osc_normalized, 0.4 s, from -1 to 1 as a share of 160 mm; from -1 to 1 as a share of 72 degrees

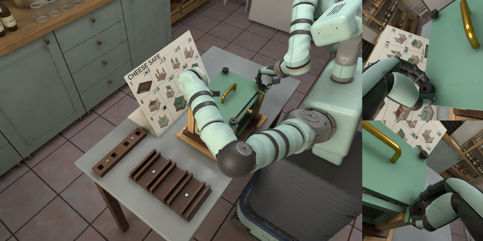R 311 37 210, -1 0 -100, 92 -39 -1, 21, tips 12 22 104, 20 56 105, 5 55 105. L 482 267 210, -1 1 -100, -61 79 1, 21, tips 14 -24 104, 20 -57 105, 5 -57 104. Base. Camera 92 860 917, 40 -52 -76, -80 -60 0

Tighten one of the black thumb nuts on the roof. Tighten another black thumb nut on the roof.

[0.005, 0.002, -0.004, -0.005, -0.003, -0.646, 0.87, 0.007, 0.032, -0.011, -0.001, -0.017, -0.005, 0.001, -0.014, -0.001, 0.009, 0.006, 0.002, -0.001, 0.001, -0.637, 0.87, -0.005, 0.007, 0.002, 0.005, 0.001, 0.002, 0.000, 0.000, 0.000, 0.000, 0.000, 0.000]
